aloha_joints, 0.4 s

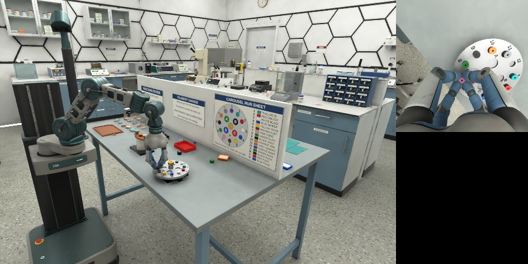R joints -26 -11 34 78 0 67 20, 576 344 908, 0 0 -100, 96 27 0, 10, tips 0 -15 157, 15 0 157, 0 14 157, -14 0 157. Torso joints 539. Base. Camera 1441 -122 1407, -73 60 -33, 63 78 2
[-0.452, -0.187, 0.600, 1.366, 0.008, 1.174, 0.356, 0.07, 0.000, -0.015, 0.157, 0.015, 0.000, 0.157, 0.000, 0.014, 0.157, -0.014, 0.000, 0.157, 0.539, 0.000, 0.000, 0.000]

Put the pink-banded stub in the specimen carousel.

[-0.451, -0.190, 0.607, 1.384, 0.008, 1.149, 0.357, 0.00, 0.000, -0.010, 0.154, 0.007, -0.002, 0.153, 0.000, 0.005, 0.152, -0.005, -0.002, 0.152, 0.539, 0.000, 0.000, 0.000]
